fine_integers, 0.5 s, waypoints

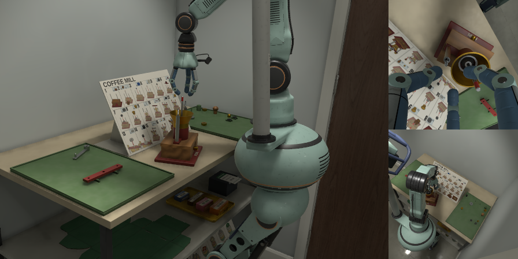R 277 112 244, -2 -1 -100, -38 93 0, 36, tips 0 -27 147, 22 13 147, -23 13 147. Base. Camera -533 1267 563, 52 -79 -32, -82 -56 6
27749,11240,24420,6034,-30626,78,3621,0,-2666,14679,2238,1268,14716,-2258,1277,14668,0,0,0

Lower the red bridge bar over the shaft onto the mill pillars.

26127,20527,28110,-114,-31220,-35,4243,0,-2934,14675,2501,1419,14624,-2546,1431,14671,-11,25,0
